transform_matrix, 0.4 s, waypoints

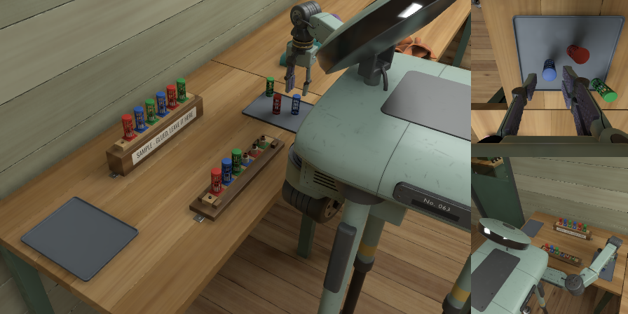R 507 -486 103, 0 0 -100, 100 0 0, 42. Base. Camera -26 730 882, 41 -65 -63, -84 -54 1
matrix: 0.005 1.000 0.001 0.507 1.000 -0.005 -0.002 -0.486 -0.002 0.001 -1.000 0.103; gripper: 0.042
base: 0.000 0.000 0.000

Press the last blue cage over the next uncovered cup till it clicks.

matrix: 0.003 1.000 -0.001 0.507 1.000 -0.003 -0.002 -0.486 -0.002 -0.001 -1.000 0.066
